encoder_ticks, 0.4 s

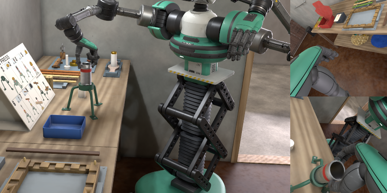R joints 110 38 -113 62 127 -115 -145, 491 -281 1023, 0 0 -100, -98 18 0, 46, tips 15 13 124, 24 74 126, 6 74 126, -10 40 66, -21 40 59. L joints 41 80 6 113 83 -98 22, 417 398 1198, 0 0 -100, -100 0 0, 96, tips 15 12 123, 21 -106 124, 4 -106 125, -13 -107 122, -28 -104 102. Torso joints 271. Base. Camera 1531 911 1472, -73 -59 -35, -65 76 5
3304,2475,768,2754,3493,739,399,46,15,13,124,24,74,126,6,74,126,-10,40,66,-21,40,59,2518,2962,2116,3339,2992,934,2303,96,15,12,123,21,-106,124,4,-106,125,-13,-107,122,-28,-104,102,271,0,0,2048

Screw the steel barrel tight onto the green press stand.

3312,2578,773,2804,3606,893,734,27,16,29,122,23,66,124,6,67,124,-10,40,63,-21,40,57,2515,2961,2118,3341,2991,934,2304,96,15,12,123,21,-106,124,4,-106,125,-13,-107,122,-28,-104,102,272,0,0,2048
